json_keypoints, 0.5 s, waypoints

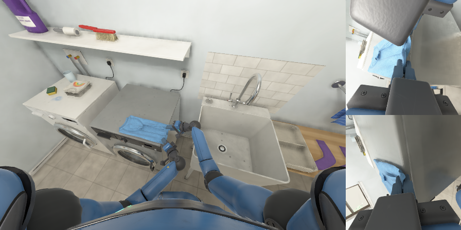R 583 35 12, 30 78 -54, -16 -52 -84, 7. L 479 62 11, 81 42 -41, -16 -52 -84, 8. Base. Camera 106 0 747, 63 0 -77, 0 -100 0
{"right": {"points": [546.6, -59.0, 77.7, 584.8, 42.1, 23.9, 580.4, 28.0, 1.1]}, "left": {"points": [381.8, 11.4, 60.8, 476.4, 54.6, -0.7, 480.9, 69.3, 23.1]}, "base": [0.0, 0.0, 0.000]}

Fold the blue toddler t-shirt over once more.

{"right": {"points": [552.4, -42.8, 96.7, 589.3, 56.7, 39.5, 585.4, 43.7, 19.4]}, "left": {"points": [387.6, 28.7, 84.2, 481.2, 70.6, 20.3, 486.1, 85.7, 43.6]}, "base": [0.0, -0.1, 0.000]}
